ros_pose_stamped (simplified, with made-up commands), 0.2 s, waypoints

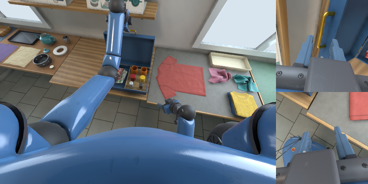R 337 -172 131, 51 28 -81, 47 -88 0, 50. L 796 71 379, 63 -11 -77, -75 13 -64, 37. Base. Head 0 63. Camera 93 0 783, 45 0 -89, 0 -100 0
right_pose: {position: {x: 0.3370, y: -0.1719, z: 0.1314}, orientation: {x: -0.923, y: -0.232, z: -0.296, w: 0.076}}
right_gripper: {position: 0.0500}
left_pose: {position: {x: 0.7961, y: 0.0711, z: 0.3789}, orientation: {x: -0.603, y: 0.720, z: -0.263, w: 0.219}}
left_gripper: {position: 0.0366}
base: {forward: 0.0000, left: 0.0000, turn_left: 0.000}
head: {pan: 0.002, tilt: 1.099}

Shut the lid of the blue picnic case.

right_pose: {position: {x: 0.3371, y: -0.1719, z: 0.1314}, orientation: {x: -0.923, y: -0.232, z: -0.296, w: 0.076}}
left_pose: {position: {x: 0.8005, y: 0.0705, z: 0.3752}, orientation: {x: -0.604, y: 0.720, z: -0.263, w: 0.219}}
base: {forward: -0.0001, left: 0.0000, turn_left: 0.000}
